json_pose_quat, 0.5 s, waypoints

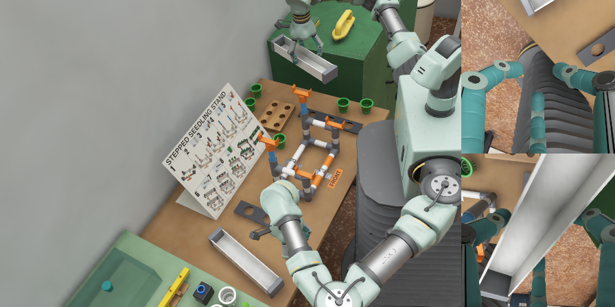R 376 -481 303, 1 -1 -100, -73 -68 0, 76, tips 0 -43 149, 40 25 149, -40 25 149. L 413 238 201, -2 0 -100, 80 -60 -2, 40, tips 0 28 146, 24 -14 147, -24 -14 147. Base. Camera 287 826 1329, 23 -62 -75, -97 -12 -20
{"right": {"position": [0.376, -0.481, 0.303], "rotation": [0.002, 0.917, -0.400, 0.005], "gripper": 0.076, "thumb": [0.000, -0.043, 0.149], "index": [0.040, 0.025, 0.149], "middle": [-0.040, 0.025, 0.149]}, "left": {"position": [0.413, 0.238, 0.201], "rotation": [0.004, -0.895, -0.446, 0.011], "gripper": 0.040, "thumb": [0.000, 0.028, 0.146], "index": [0.024, -0.014, 0.147], "middle": [-0.024, -0.014, 0.147]}, "base": [0.000, 0.000, 0.000]}

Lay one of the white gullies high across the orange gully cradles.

{"right": {"position": [0.378, -0.331, 0.380], "rotation": [0.003, 0.748, -0.664, 0.002], "gripper": 0.061, "thumb": [0.000, -0.036, 0.149], "index": [0.037, 0.021, 0.149], "middle": [-0.037, 0.020, 0.149]}, "left": {"thumb": [0.000, 0.027, 0.146], "middle": [-0.024, -0.015, 0.147]}}
